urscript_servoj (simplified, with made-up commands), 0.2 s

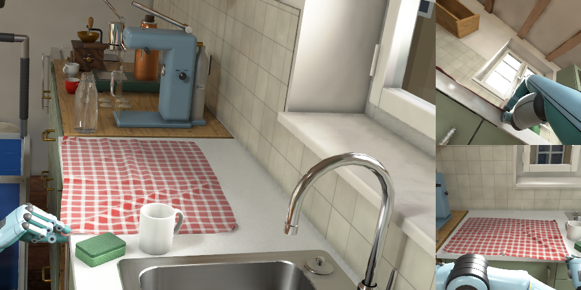R joints -7 26 51 46 110 95 -124, 965 361 3, 0 95 -31, 0 31 95, 0, tips 18 46 149, 20 62 150, 8 53 74, -12 51 67, -26 50 61. Camera 2249 284 711, -89 30 -34, 28 95 11
servoj([-0.1281, 0.4537, 0.8964, 0.8053, 1.9263, 1.6515, -2.1598])
rq_move(255)
set_thumb([0.018, 0.046, 0.149])
set_index([0.020, 0.062, 0.150])
set_middle([0.008, 0.053, 0.074])
set_ring([-0.012, 0.051, 0.067])
set_little([-0.026, 0.050, 0.061])

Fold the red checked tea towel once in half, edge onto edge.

servoj([-0.1307, 0.4290, 0.8797, 0.8102, 1.8724, 1.6120, -2.1314])
set_thumb([0.018, 0.060, 0.144])
set_index([0.022, 0.049, 0.145])
set_middle([0.008, 0.053, 0.075])
set_little([-0.025, 0.049, 0.061])
